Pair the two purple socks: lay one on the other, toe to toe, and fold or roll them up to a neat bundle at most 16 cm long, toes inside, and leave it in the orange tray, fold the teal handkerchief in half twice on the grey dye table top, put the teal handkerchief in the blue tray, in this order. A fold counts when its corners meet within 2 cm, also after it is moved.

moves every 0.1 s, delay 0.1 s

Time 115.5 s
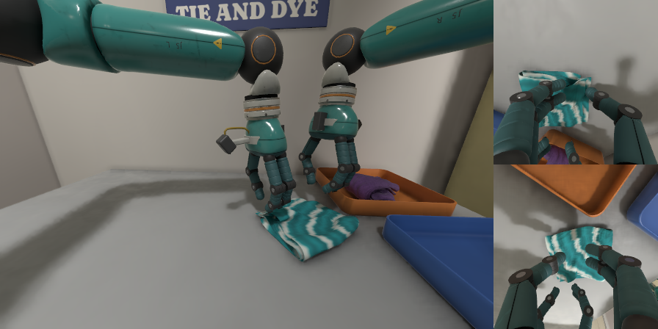C517 R539535326493599492548496412030t500476645i512522646m488523647e598467280 L511539319509600501453504588029t500524646i512477646m488478647e432475303 E506517

L499501500501500498500t500498499m500502499
L498502500502500495500t500493498i500504499m500506498
L497503500502499490500t500498500i500501500m500502500
L497505500503499486500t500494498i500505499m500505499
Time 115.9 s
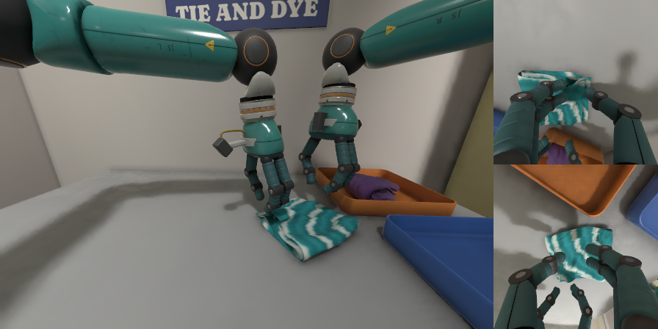C517 R539535326492599492548496412030t500476645i512523646m488523647e598467280 L511539319515599503453504588023t500520644i512479646m488481646e430476303 E506517

L496506500504500485500t500501501i500501501m500499501
L495506500504500484500t500497500i500502500m500502500
L496506500504500484500t500502502i500500501m500498501
L496506500503500485500
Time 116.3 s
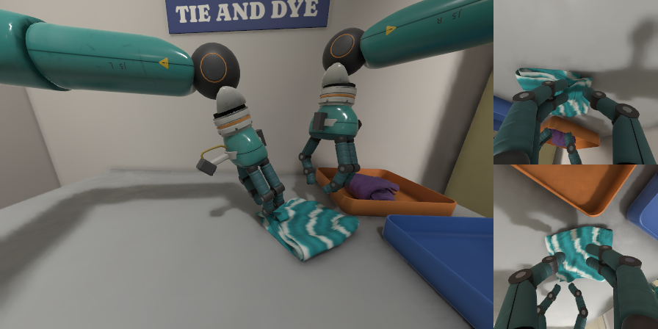C517 R539535326492599492548496412030t500476645i512523646m488523647e598467280 L510541319537593508454511588020t500518645i512481646m488482646e416481299 E506517

L497504500503500488500
L498502500502500493500t500501500
L499501500501500497500
hold
